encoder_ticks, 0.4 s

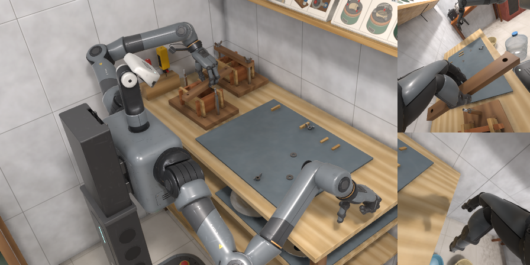R joints -9 57 30 119 55 -86 18, 465 -522 120, 0 0 -100, 98 -20 0, 90, tips 16 -8 123, 28 97 126, 6 101 125, -13 41 67. L joints 70 103 -50 115 138 -71 -45, 477 265 230, 1 -2 -100, -25 97 -2, 26, tips 16 -25 123, 25 -68 125, 6 -68 124, -13 -42 56. Torso joints 542. Base. Camera -337 -1099 1163, 38 70 -60, 83 -55 -12
1940,2698,2393,3404,2679,1075,2247,90,16,-8,123,28,97,126,6,101,125,-13,41,67,2840,3219,1476,3359,3617,1244,1541,26,16,-25,123,25,-68,125,6,-68,124,-13,-42,56,542,0,0,2048

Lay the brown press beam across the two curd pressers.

1940,2698,2394,3404,2679,1075,2247,91,16,-8,123,29,101,125,6,101,125,-13,40,66,2806,3319,1466,3400,3525,1369,1760,12,19,-48,116,25,-56,122,6,-57,120,-13,-42,56,542,0,0,2048
